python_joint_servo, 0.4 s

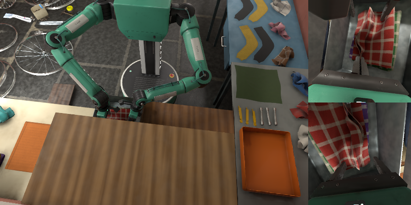R joints 101 26 -126 88 -89 54 -29, 674 -158 45, 18 0 -98, 98 0 18, 86. L joints 70 22 -81 89 62 -66 -26, 669 -9 60, 31 -31 -90, -95 -1 -33, 3. Torso joints 578. Base. Camera 1161 221 1277, -46 -7 -88, -14 99 -1
right.servo_j([1.756, 0.460, -2.191, 1.535, -1.549, 0.947, -0.498])
right.gripper.move(0.086)
left.servo_j([1.225, 0.392, -1.420, 1.551, 1.085, -1.146, -0.450])
left.gripper.move(0.003)
torso.move(0.578)
base.move(0.000, 0.000, 0.000)

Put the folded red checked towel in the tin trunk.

right.servo_j([1.758, 0.459, -2.189, 1.535, -1.548, 0.949, -0.499])
left.servo_j([1.226, 0.390, -1.420, 1.546, 1.087, -1.146, -0.453])
left.gripper.move(0.020)
